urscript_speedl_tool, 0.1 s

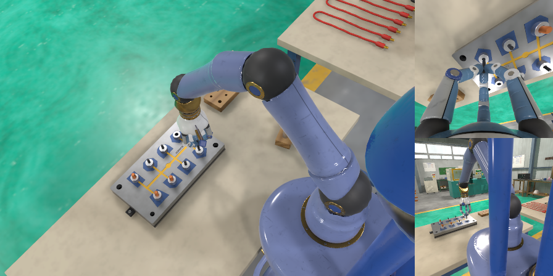R -136 1010 643, 0 100 0, -99 0 16, 2, tips 0 -10 146, 8 4 146, -7 4 147. Base. Camera 1965, -9 84 54, 99 10 0

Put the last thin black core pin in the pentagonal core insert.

speedl(in_tool([0.003, 0.006, 0.020, 0.00, 0.00, 0.00]), a=5)
rq_move(255)
set_thumb([0.000, 0.000, 0.000])
set_index([0.000, 0.000, 0.000])
set_middle([0.000, 0.000, 0.000])
set_base([0.000, 0.000, 0.00])
